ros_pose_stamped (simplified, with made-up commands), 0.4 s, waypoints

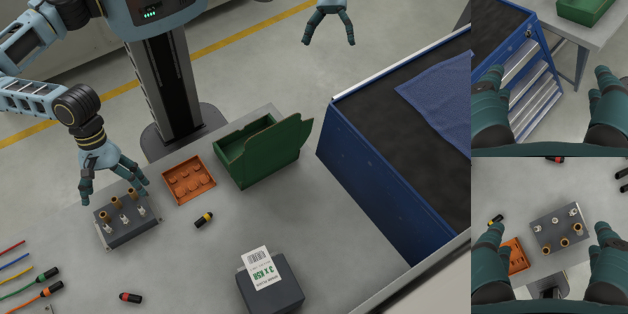R 533 -338 165, 38 -10 -92, -40 -91 -7, 112, tips 19 -66 131, 19 66 131, -19 66 131, -19 -66 131. L 391 380 140, 63 -49 -60, -73 -65 -22, 112, tips 19 66 131, 19 -66 131, -19 -66 131, -19 66 131. Base. Camera 1015 -265 935, -46 23 -86, 51 86 -5
right_pose: {position: {x: 0.5325, y: -0.3377, z: 0.1653}, orientation: {x: 0.957, y: -0.209, z: 0.202, w: 0.009}}
right_gripper: {position: 0.1117}
right_thumb: {thumb_x: 0.0186, thumb_y: -0.0659, thumb_z: 0.1311}
right_index: {index_x: 0.0186, index_y: 0.0659, index_z: 0.1311}
right_middle: {middle_x: -0.0186, middle_y: 0.0660, middle_z: 0.1311}
right_ring: {ring_x: -0.0186, ring_y: -0.0659, ring_z: 0.1311}
left_pose: {position: {x: 0.3908, y: 0.3795, z: 0.1397}, orientation: {x: 0.796, y: -0.409, z: 0.437, w: 0.084}}
left_gripper: {position: 0.1117}
left_thumb: {thumb_x: 0.0186, thumb_y: 0.0661, thumb_z: 0.1310}
left_index: {index_x: 0.0186, index_y: -0.0661, index_z: 0.1310}
left_middle: {middle_x: -0.0186, middle_y: -0.0662, middle_z: 0.1310}
left_ring: {ring_x: -0.0186, ring_y: 0.0662, ring_z: 0.1310}
base: {forward: 0.0000, left: 0.0000, turn_left: 0.000}

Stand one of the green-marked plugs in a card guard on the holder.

right_pose: {position: {x: 0.5325, y: -0.3561, z: 0.1711}, orientation: {x: 0.954, y: -0.210, z: 0.212, w: 0.045}}
right_thumb: {thumb_x: 0.0186, thumb_y: -0.0658, thumb_z: 0.1312}
right_index: {index_x: 0.0186, index_y: 0.0657, index_z: 0.1312}
right_middle: {middle_x: -0.0186, middle_y: 0.0657, middle_z: 0.1312}
right_ring: {ring_x: -0.0186, ring_y: -0.0657, ring_z: 0.1312}
left_pose: {position: {x: 0.3910, y: 0.3798, z: 0.1398}, orientation: {x: 0.796, y: -0.409, z: 0.438, w: 0.084}}
